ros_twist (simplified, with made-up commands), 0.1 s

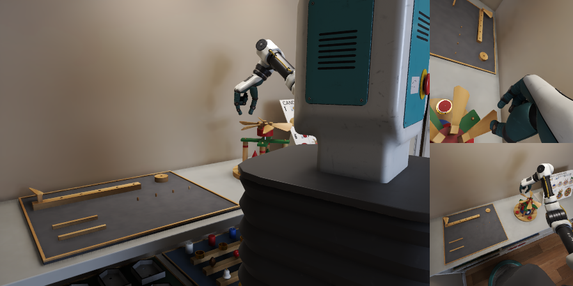R 549 -469 1062, 5 -7 -100, 67 74 -2, 13, tips 15 27 125, 15 66 126, 6 44 74, -10 40 66, -21 39 59. Base. Camera -207 590 1205, 64 -74 -20, -76 -65 0

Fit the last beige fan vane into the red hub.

twist: {linear: {x: 0.005, y: 0.004, z: -0.001}, angular: {x: 0.00, y: 0.00, z: 0.00}}
gripper: {position: 0.012}
thumb: {thumb_x: 0.000, thumb_y: 0.000, thumb_z: 0.000}
index: {index_x: 0.000, index_y: 0.000, index_z: 0.000}
middle: {middle_x: 0.000, middle_y: 0.000, middle_z: 0.000}
ring: {ring_x: 0.000, ring_y: 0.000, ring_z: 0.000}
little: {little_x: 0.000, little_y: 0.000, little_z: 0.000}
cmd_vel: {linear: {x: 0.049, y: 0.022}, angular: {z: 0.45}}
